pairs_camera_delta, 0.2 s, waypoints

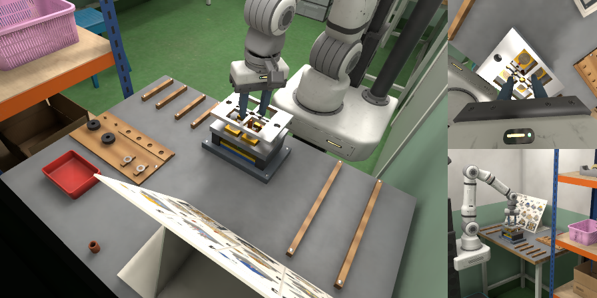R 66 -88 640, -5 67 74, -96 16 -21, 37. Camera 545, 6 -67 -74

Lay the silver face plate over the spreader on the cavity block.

position x=+0 y=+1 z=+1 grip=-37
